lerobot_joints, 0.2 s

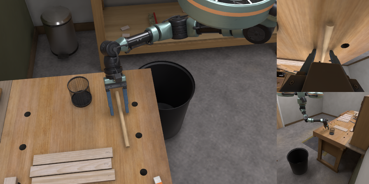R joints -9 69 -73 68 -84 84 -68, 347 436 915, -44 36 -82, -64 -77 0, 47. Torso joints 574. Camera -119 895 1858, 39 -48 -79, -78 -62 -1
{"j1.pos": -8.7, "j2.pos": 68.6, "j3.pos": -72.9, "j4.pos": 68.3, "j5.pos": -84.2, "j6.pos": 83.6, "j7.pos": -68.2, "grip.pos": 59, "t1.pos": 573.6}

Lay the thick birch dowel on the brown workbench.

{"j1.pos": -8.6, "j2.pos": 69.6, "j3.pos": -72.4, "j4.pos": 68.8, "j5.pos": -83.5, "j6.pos": 84.3, "j7.pos": -67.3, "grip.pos": 100, "t1.pos": 573.6}
